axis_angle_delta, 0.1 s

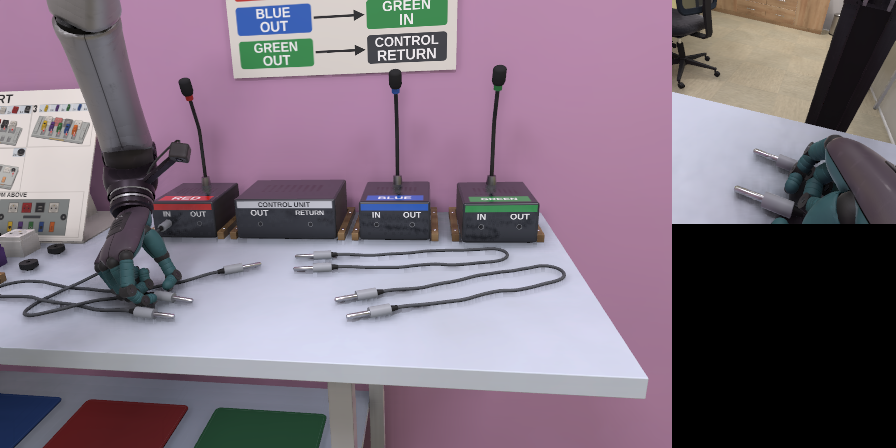R 468 -71 2, 0 -44 -90, -100 -1 1, 13, tips 17 28 106, 17 67 108, 6 44 74, -10 40 66, -21 39 60. Base. Camera -102 -515 328, 90 30 -32, 30 -95 -5

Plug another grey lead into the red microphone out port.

position: 0.0 -0.1 -0.6; rotation: 0.44 -0.83 0.35 0.1; gripper: 1.2; thumb: 0.0 0.0 0.0; index: 0.0 0.0 0.0; middle: 0.0 0.0 0.0; ring: 0.0 0.0 0.0; little: 0.0 0.0 0.0
base: 0.0 0.0 0.0
